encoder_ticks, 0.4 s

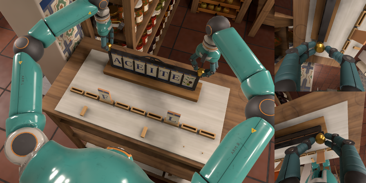R joints 121 53 -85 68 106 -92 144, 610 -175 200, 1 0 -100, -22 -97 0, 24, tips 0 -22 145, 12 19 146, -12 19 146. L joints 113 60 -73 69 -82 98 -133, 607 248 199, 0 0 -100, -98 -20 0, 24, tips 0 21 146, 12 -20 147, -12 -20 147. Torso joints 417. Base. Camera 27 -136 941, 46 20 -86, 36 -93 -2
3425,2653,1080,2823,3250,1000,3685,24,0,-22,145,12,19,146,-12,19,146,3331,2734,1213,2838,1120,3165,534,24,0,21,146,12,-20,147,-12,-20,147,417,0,0,2048

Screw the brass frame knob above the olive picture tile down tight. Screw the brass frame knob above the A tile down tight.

3449,2650,1091,2801,3257,966,3676,56,0,-37,145,12,36,146,-12,36,146,3361,2729,1220,2813,1127,3198,524,55,0,37,146,12,-37,147,-12,-35,147,417,0,0,2048
